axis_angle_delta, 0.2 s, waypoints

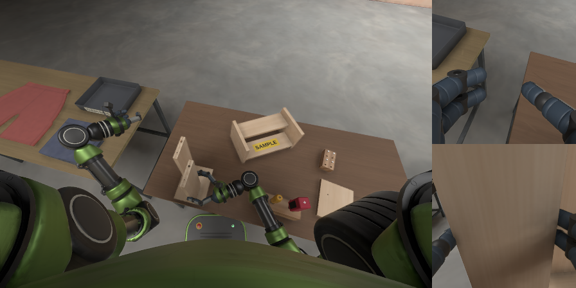R 277 93 180, 24 97 -9, 97 -24 0, 93, tips 0 -55 145, 12 56 146, -12 56 146. L 550 371 327, 86 0 -51, 0 -100 0, 36, tips 0 27 145, 12 -26 147, -12 -26 147. Base. Head 0 60. Camera 99 1 857, 50 0 -87, 0 -100 0

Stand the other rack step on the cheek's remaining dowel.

right position: 0.0 0.0 -0.4; gripper: 7.8; thumb: 0.0 4.0 -0.5; index: 0.0 -3.3 -0.3; middle: 0.0 -3.3 -0.3
left position: 0.0 0.0 0.0; gripper: 3.6; thumb: 0.0 0.0 0.0; index: 0.0 0.0 0.0; middle: 0.0 0.0 0.0
base: 0.0 0.0 0.0
head: -0.2 0.0
